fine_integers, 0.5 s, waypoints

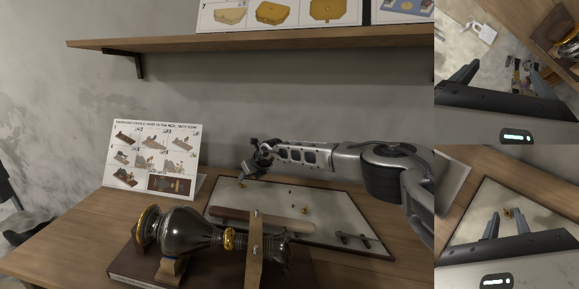R 702 -244 68, 55 17 -82, 30 -96 0, 32. L 380 300 308, 0 0 -100, 0 -100 0, 110. Base. Camera 131 -17 464, 90 -17 -39, -19 -98 0
70164,-24404,6774,-28769,-4325,-9064,3154,38029,29964,30838,31399,28,16,11000,0,0,0

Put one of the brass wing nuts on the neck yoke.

71081,-23800,2723,-28563,-4906,-8997,2654,38044,29955,30835,31400,27,15,11000,-7,-9,-3
